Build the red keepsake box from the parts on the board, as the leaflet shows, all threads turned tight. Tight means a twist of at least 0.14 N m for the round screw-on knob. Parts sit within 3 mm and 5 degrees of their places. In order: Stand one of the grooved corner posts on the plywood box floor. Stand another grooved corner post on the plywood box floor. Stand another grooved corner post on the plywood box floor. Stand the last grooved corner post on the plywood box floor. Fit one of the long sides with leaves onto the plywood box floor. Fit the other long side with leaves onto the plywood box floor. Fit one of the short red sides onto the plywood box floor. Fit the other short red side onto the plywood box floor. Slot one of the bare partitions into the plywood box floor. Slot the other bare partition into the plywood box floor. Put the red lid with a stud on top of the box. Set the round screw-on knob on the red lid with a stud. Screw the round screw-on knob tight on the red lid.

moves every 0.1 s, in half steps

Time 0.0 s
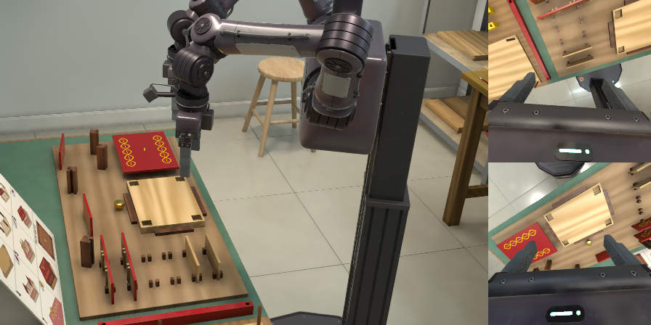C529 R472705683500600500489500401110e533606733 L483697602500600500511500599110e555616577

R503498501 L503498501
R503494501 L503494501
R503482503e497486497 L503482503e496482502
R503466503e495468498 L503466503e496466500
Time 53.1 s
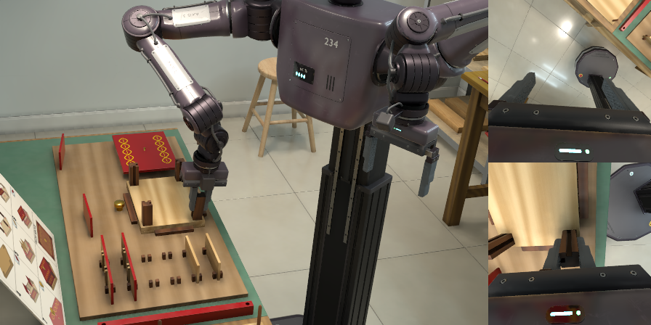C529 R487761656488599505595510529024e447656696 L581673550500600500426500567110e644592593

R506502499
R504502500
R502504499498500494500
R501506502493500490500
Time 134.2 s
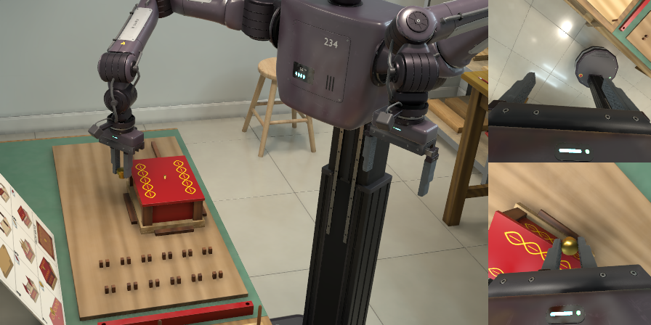C529 R437744669500600500411500545026e453647734 L581673550500600500426500567110e644592594

R536440509502406499500e510486519
R546450511500406500500e512494523
R558464514500406500500e514498522
R568480517500406500500e512502519
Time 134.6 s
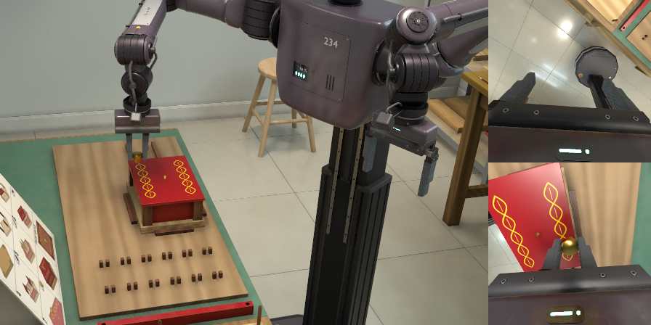C529 R446735671500600500402500483026e456645741 L581673550500600500426500567110e644591593

R572498517502408499500e509502516
R570512516501410497500
R557530513499422498500
R541542509500438500500
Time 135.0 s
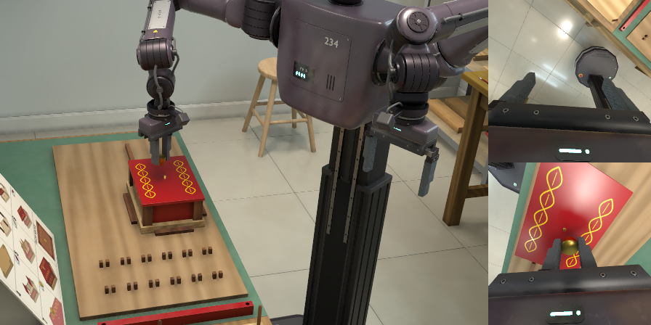C529 R461738674500600500434500425026e458646744 L581673550500600500426500567110e644591593

R522538506500456500500
R508528503500474500500
R503516501500488500500
R501506502
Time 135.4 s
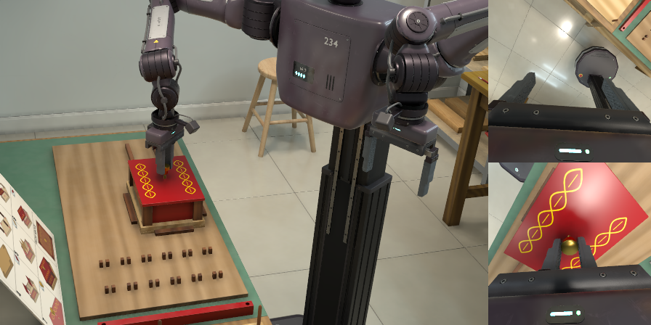C529 R463745675500600501453501412026e457647742 L581673550500600500426500567110e644591593

R502500504500498500500
hold
R503498501
hold
R502500499
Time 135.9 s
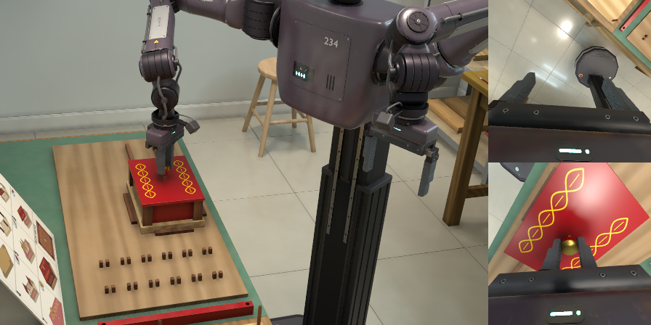C529 R463745675500600501454501411026e457647742 L581673550500600500426500567110e644591593

R502502499
R504504500
R505508502498500501500
R503508501
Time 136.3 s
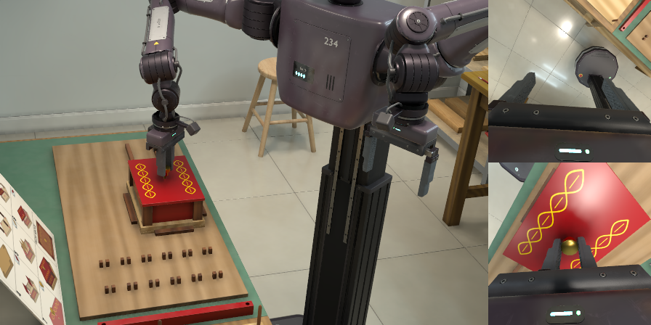C529 R464747675500600500454500411026e457647742 L581673550500600500426500567110e644591593

R501506502
R501506502
R501506502
hold
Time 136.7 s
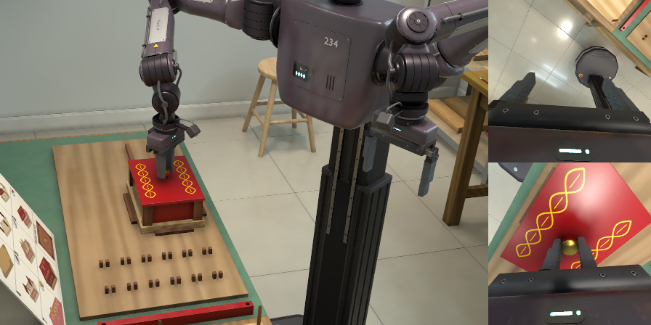C529 R464748675500600500454500411026e457648741 L581673550500600500426500567110e644591593

hold
R501502502500524500504
R501502502500552500500
R500502500500580500500
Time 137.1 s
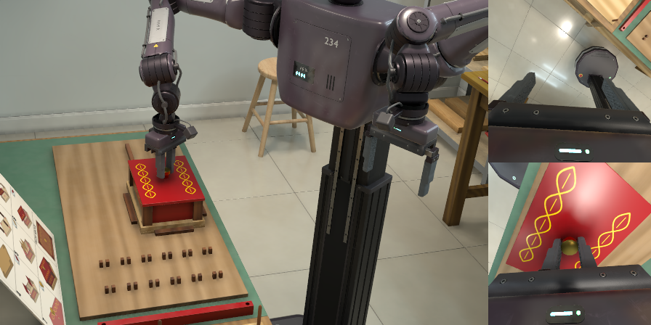C529 R464748675500600500438500422026e457648741 L581673550500600500426500567110e644591593

R500502500500602500500
R501502502500610500500e497498497
R501502502500612500500
R501502502500612500500
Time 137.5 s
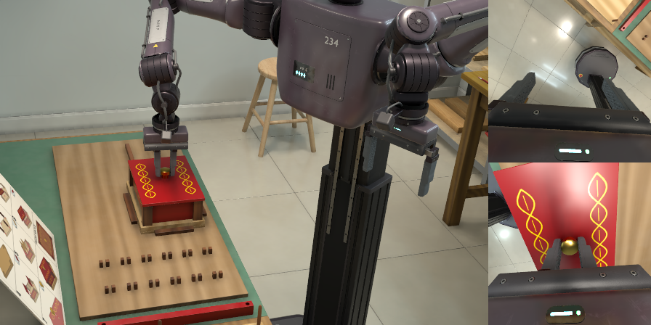C529 R464748675500600500402500480026e457648741 L581673550500600500426500567110e644591593

R501502502500612500500
R501502502500612500500
R501502502500614500500
R501502502500612500500
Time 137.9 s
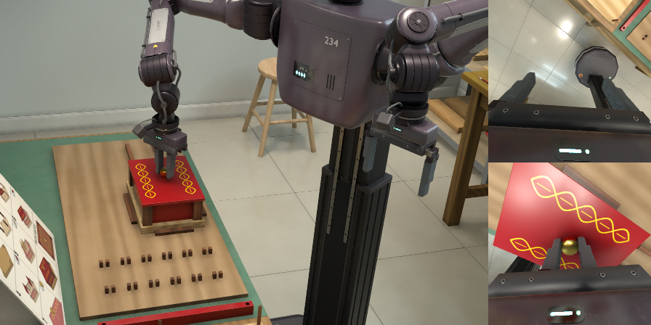C529 R463748675500600500428500569026e457648742 L581673550500600500426500567110e644591593

R503502501500612500500e498496496 Le497502499
R503502501500614500500
R503502501500612500500
R503502501500612500500
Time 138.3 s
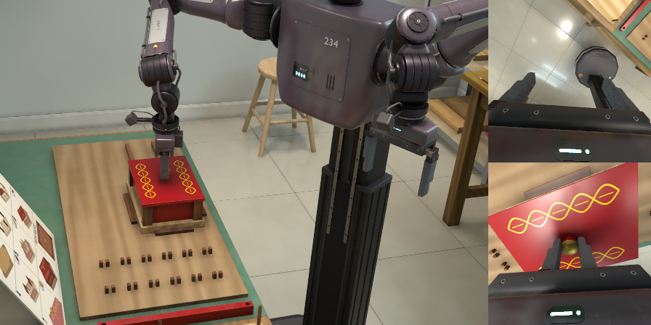C529 R463748675500600500504500600026e457648742 L581673550500600500426500567110e644592593

R503502501500612500500
R503502501500612500500
R503502501500612500500
R503502501500612500500e497498497
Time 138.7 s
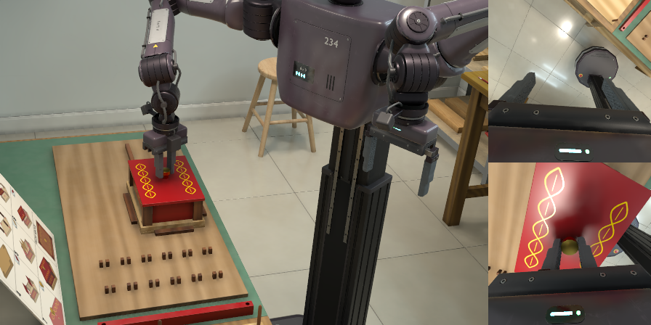C529 R463748675500600500578500562026e457649742 L581673550500600500426500567110e644592593

R503502501500614500500
R503502501500614500500
R503502501500612500500
R502502499500612500500
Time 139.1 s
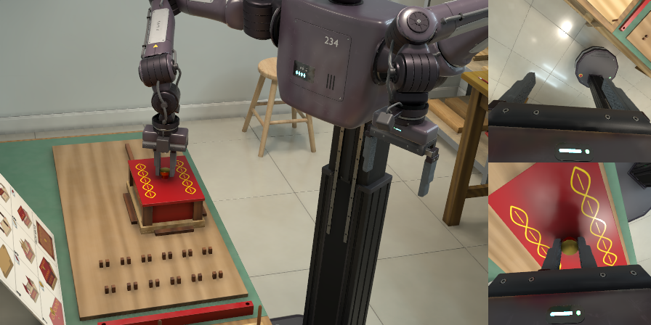C529 R464748675500600500598500482026e457649742 L581673550500600500426500567110e644591593

R502502499500612500500
R502502499500612500500e496496495 Le497502499
R502502499500608500500
R500502500500588500500
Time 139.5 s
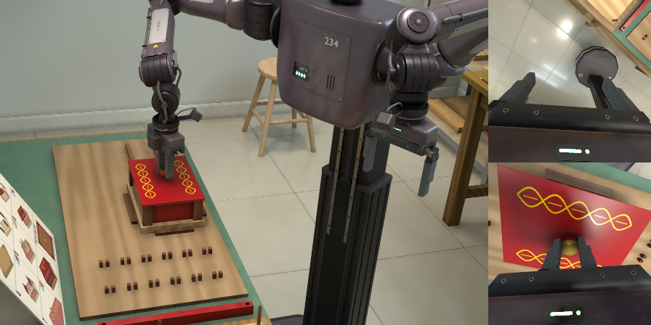C529 R464748675500600500560500420026e457649742 L581673551500600500426500567110e644592593

R501502502500564500500
R501502502500536500500
hold
hold
